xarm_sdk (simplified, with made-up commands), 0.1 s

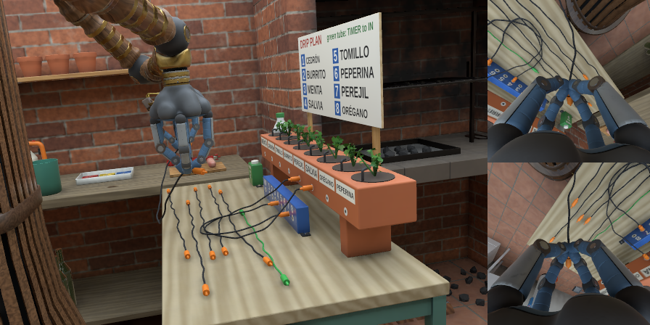R 429 -304 242, 2 -2 -100, 100 -7 2, 1, tips 0 -10 177, 10 0 176, 1 11 177, -11 -2 177. L 426 89 235, 2 2 -100, -100 -6 -2, 2, tips 0 11 177, 10 1 176, 2 -11 176, -10 1 176. Base. Camera 402 -1271 434, 15 97 -20, 98 -17 -9
right.set_servo_cartesian([429.3, -304.2, 241.5, 178.9, 1.2, 85.9])
right.set_gripper_position(4)
right.move_thumb(0.0, -9.7, 176.8)
right.move_index(9.8, 0.0, 176.2)
right.move_middle(1.1, 10.7, 176.7)
right.move_ring(-10.6, -1.6, 176.6)
left.set_servo_cartesian([426.5, 89.3, 234.9, -178.6, 1.0, -86.4])
left.set_gripper_position(11)
left.move_thumb(0.0, 10.9, 176.9)
left.move_index(10.5, 1.0, 176.3)
left.move_middle(1.5, -11.1, 176.0)
left.move_ring(-9.8, 1.2, 175.9)
base.move(0.0, 0.0, 0.0)

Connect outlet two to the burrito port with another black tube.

right.set_servo_cartesian([454.0, -261.9, 256.7, 178.5, 1.3, 95.9])
right.set_gripper_position(0)
right.move_thumb(0.0, 7.3, 165.8)
right.move_index(-14.2, 0.0, 159.2)
right.move_middle(0.1, -15.3, 158.7)
right.move_ring(14.4, 0.4, 158.6)
left.set_servo_cartesian([451.6, 83.6, 237.5, -178.6, 1.0, -97.9])
left.set_gripper_position(0)
left.move_thumb(0.0, -12.8, 159.1)
left.move_index(-23.1, 0.4, 148.5)
left.move_middle(0.1, 22.6, 149.1)
left.move_ring(22.9, 0.0, 149.1)
